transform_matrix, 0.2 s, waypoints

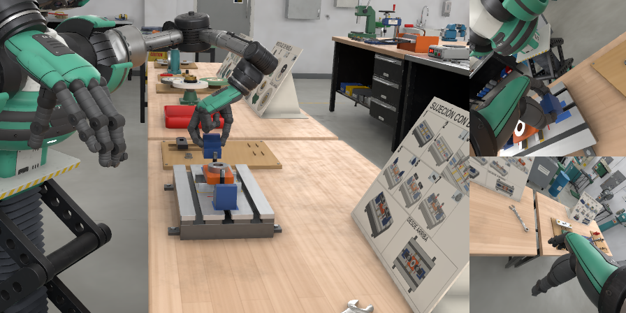R 468 -401 257, 0 1 -100, 100 0 0, 96, tips 15 -12 123, 21 106 124, 4 106 125, -13 107 122, -28 104 102. L 367 238 109, -1 0 -100, 86 51 0, 34, tips 14 -22 124, 23 -70 125, 6 -71 125, -10 -42 56, -22 -42 51. Base. Camera 880 -943 437, -34 90 -27, 93 37 4
right matrix: -0.003 1.000 -0.004 0.468 1.000 0.003 0.007 -0.401 0.007 -0.004 -1.000 0.257; gripper: 0.096; thumb: 0.015 -0.012 0.123; index: 0.021 0.106 0.124; middle: 0.004 0.106 0.125; ring: -0.013 0.107 0.122; little: -0.028 0.104 0.102
left matrix: -0.509 0.861 -0.007 0.367 0.861 0.509 0.005 0.238 0.007 -0.004 -1.000 0.109; gripper: 0.034; thumb: 0.014 -0.022 0.124; index: 0.023 -0.070 0.125; middle: 0.006 -0.071 0.125; ring: -0.010 -0.042 0.056; little: -0.022 -0.042 0.051
base: 0.000 0.000 0.000

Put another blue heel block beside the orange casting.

right matrix: -0.004 1.000 -0.003 0.467 1.000 0.004 0.007 -0.400 0.007 -0.003 -1.000 0.258
left matrix: -0.503 0.864 -0.004 0.366 0.864 0.503 -0.001 0.236 0.001 -0.004 -1.000 0.090; gripper: 0.019; thumb: 0.018 -0.057 0.111; index: 0.021 -0.051 0.120; middle: 0.006 -0.052 0.118; ring: -0.011 -0.042 0.056; little: -0.021 -0.042 0.051
